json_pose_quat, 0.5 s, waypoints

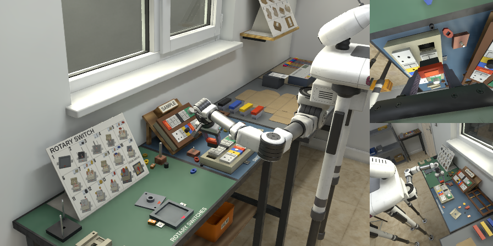R 635 133 127, -3 -47 -88, 100 -6 0, 54. Base. Camera -41 1643 971, 44 -80 -42, -87 -49 3
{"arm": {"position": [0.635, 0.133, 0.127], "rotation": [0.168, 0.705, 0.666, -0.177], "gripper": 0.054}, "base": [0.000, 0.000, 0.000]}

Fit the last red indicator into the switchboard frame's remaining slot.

{"arm": {"position": [0.632, 0.141, 0.098], "rotation": [0.168, 0.704, 0.666, -0.178], "gripper": 0.045}}
